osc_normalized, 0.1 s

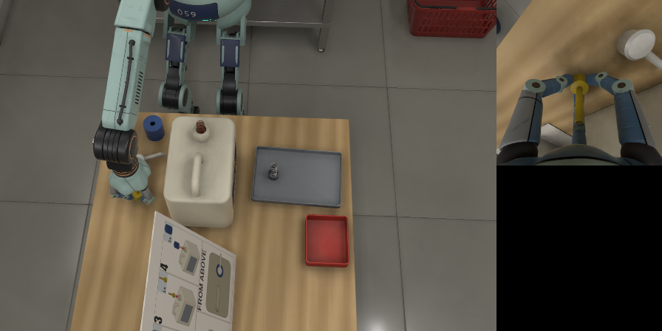R 653 -33 20, -1 0 -100, -47 89 0, 23, tips 0 -19 146, 17 10 146, -17 10 146. Camera 1185 313 1310, -44 -6 -89, -12 99 -1

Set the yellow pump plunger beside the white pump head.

[0.000, 0.000, 0.000, 0.000, 0.000, 0.000, 0.64, 0.000, -0.017, 0.004, 0.017, 0.010, 0.004, -0.017, 0.007, 0.004]
